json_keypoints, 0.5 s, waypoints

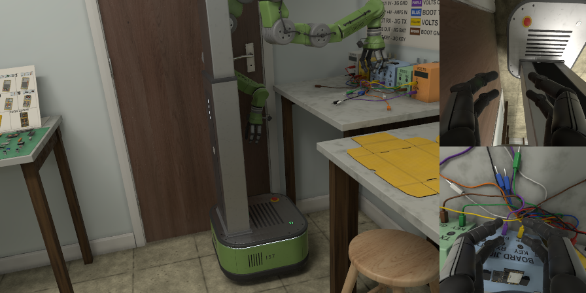R 569 -105 945, 1 0 -100, -26 96 0, 30, tips 19 -23 146, 18 23 146, -18 24 147, -18 -24 146. L 56 192 600, -25 0 -97, 0 -100 0, 50, tips 18 33 146, 18 -33 146, -18 -33 146, -18 33 146. Base. Camera -407 -1714 1305, 14 93 -35, 98 -19 -10
{"right": {"points": [567.9, -105.1, 1065.3, 575.8, -129.4, 945.4, 562.6, -80.7, 945.3], "thumb": [18.7, -23.2, 146.4], "index": [18.4, 23.2, 146.4], "middle": [-18.4, 23.7, 146.5], "ring": [-18.4, -24.1, 146.3]}, "left": {"points": [86.1, 191.7, 716.0, 56.2, 156.8, 599.8, 56.1, 226.8, 599.9], "thumb": [18.4, 33.1, 146.4], "index": [18.4, -32.9, 146.4], "middle": [-18.4, -32.9, 146.4], "ring": [-18.4, 32.9, 146.4]}, "base": [0.0, 0.0, 0.000]}

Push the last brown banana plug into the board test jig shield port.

{"right": {"points": [496.8, -7.9, 1065.7, 517.3, -22.0, 945.7, 475.4, 6.0, 945.8], "thumb": [18.7, -22.8, 146.4], "index": [18.4, 23.3, 146.4], "middle": [-18.4, 23.4, 146.5], "ring": [-18.4, -23.5, 146.3]}, "left": {"points": [85.7, 192.0, 716.0, 56.0, 156.9, 599.8, 55.9, 227.3, 599.8], "thumb": [18.4, 32.9, 146.3], "index": [18.4, -32.6, 147.0], "middle": [-18.4, -32.6, 147.0], "ring": [-18.4, 32.6, 147.0]}, "base": [0.1, 0.0, 0.000]}
